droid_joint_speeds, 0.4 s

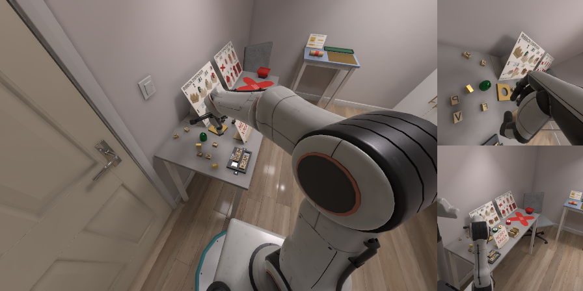R joints -41 11 107 -37 33 14, 552 370 170, 12 -18 -98, 81 59 -1, 17, tips 24 40 154, 24 94 157, 9 61 105, -14 57 94, -30 55 85. Torso joints 460. Base. Camera 13 182 721, 60 21 -77, 33 -95 0

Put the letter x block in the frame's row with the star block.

[-0.08, 0.38, -0.53, 1.12, -0.07, -1.77, 0.87, 0.000, 0.000, 0.000, 0.000, 0.000, 0.000, 0.000, 0.000, 0.000, 0.000, 0.000, 0.000, 0.000, 0.000, 0.000, 0.000, 0.000, 0.000, 0.000]
